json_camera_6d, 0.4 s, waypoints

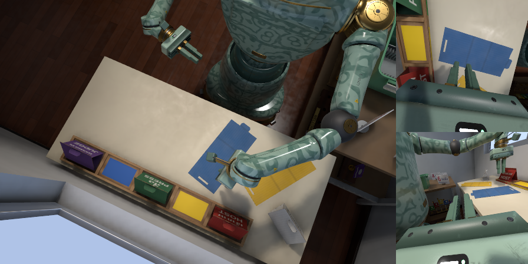R -3 -261 1019, 77 62 -14, -63 73 -27, 12. L 86 119 944, -20 10 97, 59 -78 20, 16. Base. Camera 1062, 0 -23 -97
{"right": {"position": [-0.003, -0.261, 1.019], "rotation": [0.065, -0.291, -0.954, -0.633, 0.727, -0.265], "gripper": 0.012}, "left": {"position": [0.086, 0.119, 0.944], "rotation": [-0.785, -0.611, -0.097, 0.586, -0.785, 0.200], "gripper": 0.016}, "base": [0.000, 0.000, 0.000]}

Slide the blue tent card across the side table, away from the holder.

{"right": {"position": [-0.003, -0.261, 1.019], "rotation": [0.065, -0.291, -0.954, -0.633, 0.727, -0.265], "gripper": 0.012}, "left": {"position": [0.083, 0.111, 0.948], "rotation": [-0.781, -0.615, -0.114, 0.592, -0.786, 0.178], "gripper": 0.016}, "base": [0.000, 0.000, 0.000]}
